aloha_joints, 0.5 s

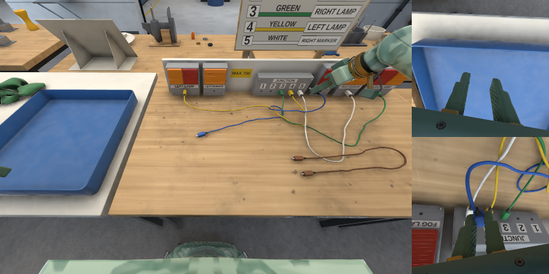R joints 87 59 -64 75 110 -84 11, 657 -418 100, 44 21 -87, -43 90 0, 13. L joints 121 111 -91 130 134 -119 49, 324 471 127, 15 -3 -99, 19 98 0, 30. Torso joints 222. Base. Head 0 53. Camera 192 0 427, 60 0 -80, 0 -100 0
[2.107, 1.940, -1.591, 2.267, 2.346, -2.083, 0.848, 0.27, 1.524, 1.037, -1.120, 1.308, 1.917, -1.466, 0.188, 0.12, 0.222, 0.000, 0.000, 0.000, -0.001, 0.931]

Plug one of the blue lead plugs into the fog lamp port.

[2.106, 1.939, -1.590, 2.267, 2.346, -2.084, 0.850, 0.27, 1.511, 0.994, -1.110, 1.044, 1.779, -1.370, 0.245, 0.00, 0.222, 0.000, 0.000, 0.000, -0.002, 0.931]
